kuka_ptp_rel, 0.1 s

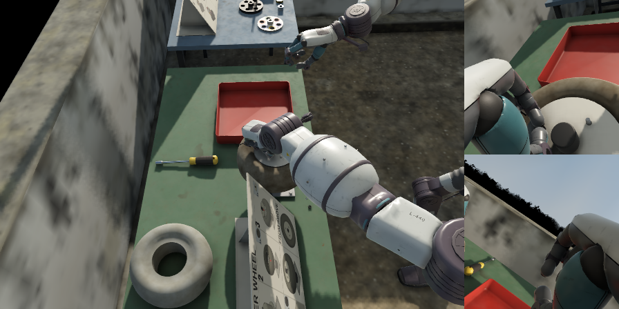R joints 132 80 -120 130 3 -35 89, 694 -289 259, 54 15 -82, 80 21 57, 5, tips 24 40 133, 27 77 135, 9 54 93. L joints 114 36 -95 91 87 -45 14, 806 10 173, -11 -10 -99, -72 69 1, 0, tips 24 -45 133, 27 -69 136, 9 -55 86. Torso joints 423. Base. Camera 840 686 1043, 5 -60 -80, -100 -3 -4

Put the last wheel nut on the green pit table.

R: PTP_REL {A1 -0.19, A2 -0.06, A3 -0.03, A4 -0.05, A5 -0.24, A6 -0.01, A7 0.19}
R: GRIP(5.4)
L: PTP_REL {A1 -2.31, A2 0.37, A3 2.68, A4 2.09, A5 -7.74, A6 -3.00, A7 9.82}
L: GRIP(0.1)
SET_torso({t1 1.0})
